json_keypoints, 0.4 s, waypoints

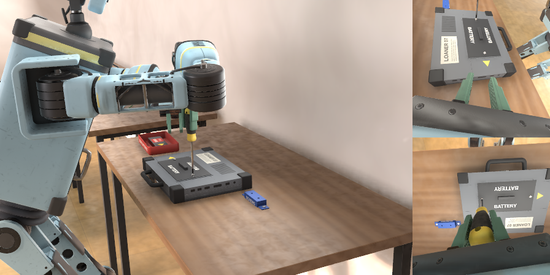R 389 -19 208, -4 -2 -100, -36 93 0, 33. L 381 279 118, -11 -76 -64, -99 15 -1, 30. Base. Camera 172 -1446 584, 18 94 -28, 98 -20 -5
{"right": {"points": [393.7, -16.9, 327.6, 398.5, -43.2, 207.7, 379.5, 5.7, 207.7]}, "left": {"points": [395.2, 370.2, 195.7, 356.7, 283.4, 118.2, 406.2, 275.6, 118.6]}, "base": [0.0, 0.0, 0.000]}

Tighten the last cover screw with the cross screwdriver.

{"right": {"points": [392.9, -15.9, 320.5, 397.8, -26.0, 200.6, 381.7, -13.9, 200.6]}, "left": {"points": [395.0, 370.2, 195.9, 356.6, 283.3, 118.4, 406.1, 275.5, 118.8]}}
